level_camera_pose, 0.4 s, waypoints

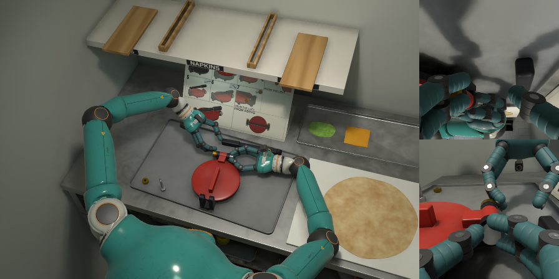R -13 1329 972, -95 10 30, 30 0 95, 5, tips 0 -13 145, 12 6 145, -12 13 146. L -77 1325 1039, 63 69 -36, 51 -2 86, 36, tips 0 27 145, 12 -26 146, -12 -26 146. Base. Camera 1374, -6 78 62, 100 7 0
R497832493405510530530500595005t500500500i500500500m500500500 L481831510563569464551498586036t500500500i500500500m500500500 B500500500

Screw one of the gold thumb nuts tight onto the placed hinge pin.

R497832493405510530530500595000t500514494i500496498m500483492 L481831509563569464551498586036
